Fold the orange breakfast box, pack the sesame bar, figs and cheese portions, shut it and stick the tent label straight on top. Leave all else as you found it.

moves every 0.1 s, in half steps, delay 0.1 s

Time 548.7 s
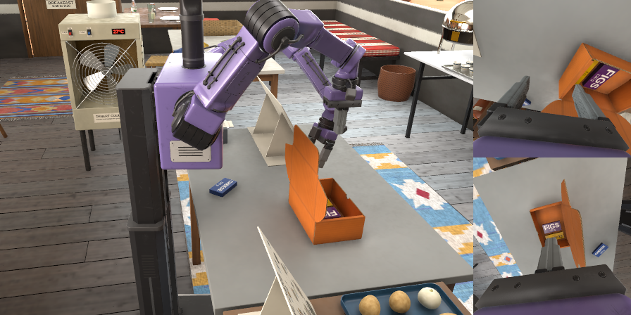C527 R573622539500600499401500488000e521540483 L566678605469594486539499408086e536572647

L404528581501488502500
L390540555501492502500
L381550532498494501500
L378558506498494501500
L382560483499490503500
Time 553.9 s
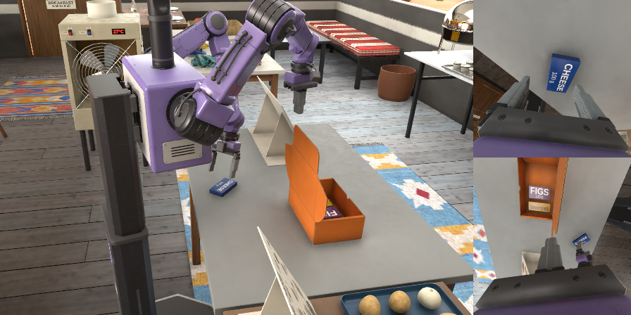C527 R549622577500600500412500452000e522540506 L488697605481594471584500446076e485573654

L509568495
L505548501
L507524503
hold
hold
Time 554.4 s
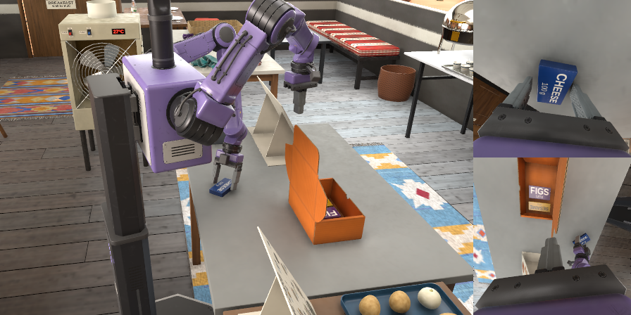C527 R549622577500600500412500452000e522540506 L489708603481594471585500447076e490581653

hold
L505504501500500500476
hold
hold
hold
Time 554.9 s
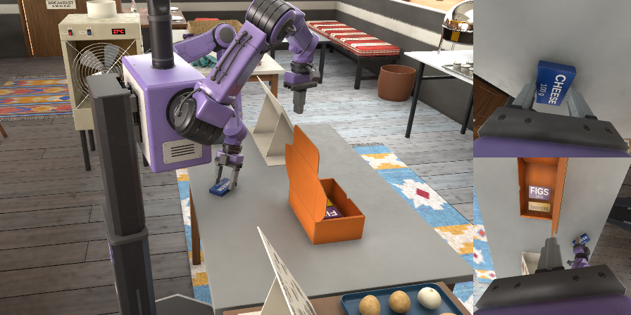C527 R549622577500600500412500452000e522540506 L489708603482594471585500447057e490581652

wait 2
L503496501
L503486501
L503460501
L504430500
L504426500
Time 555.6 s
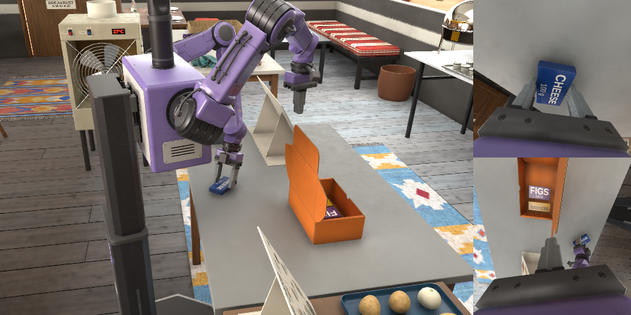C527 R549622577500600500412500452000e522540506 L489703603482594471585500447057e487576653

L504452500
L503484501
hold
hold
hold
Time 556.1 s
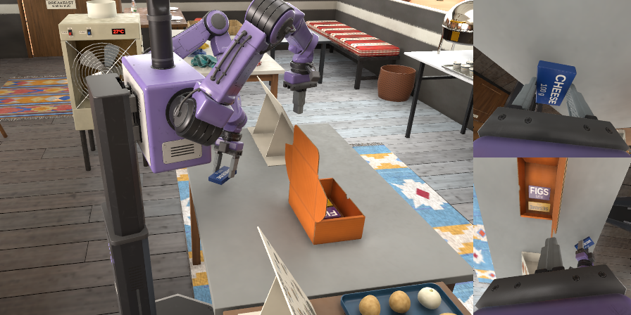C527 R549622577500600500412500452000e522540506 L489695603482594471585500447057e484571655

hold
hold
hold
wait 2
L503502501
hold
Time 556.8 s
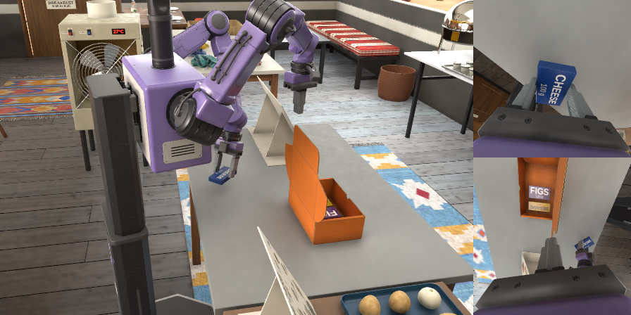C527 R549622577500600500412500452000e522540506 L489695603482594471585500447057e484571655

hold
hold
L542472507502502499500
L581440514505504497500
L610416520506506494500
L613414520509508495500
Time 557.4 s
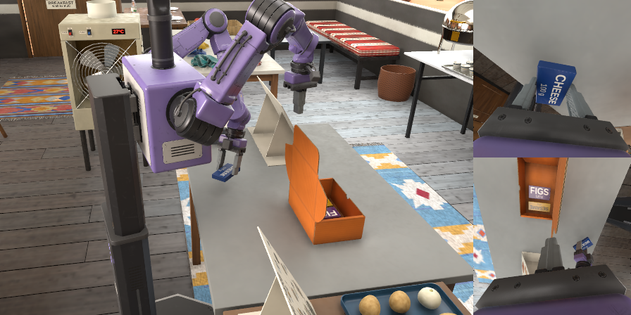C527 R549622577500600500412500452000e522540506 L497689605483595473584500445057e480567656

L614418522509506495500
L615422524509506495500
L618432529506506494500
L621444537506508494500
L625460548506506494500
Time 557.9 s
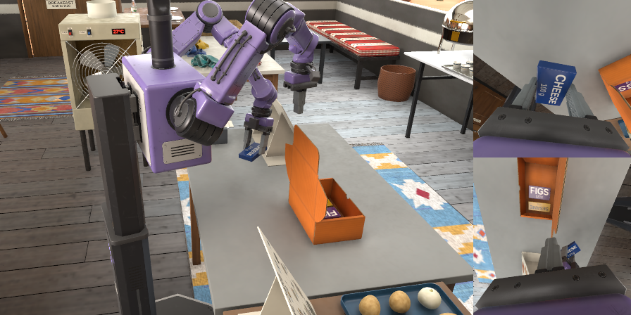C527 R549622577500600500412500452000e522540506 L522670610485597479581500441057e480563654

L627472556509506495500
L632482563509506495500
L624488563508506493500
L588494545506504494500
hold
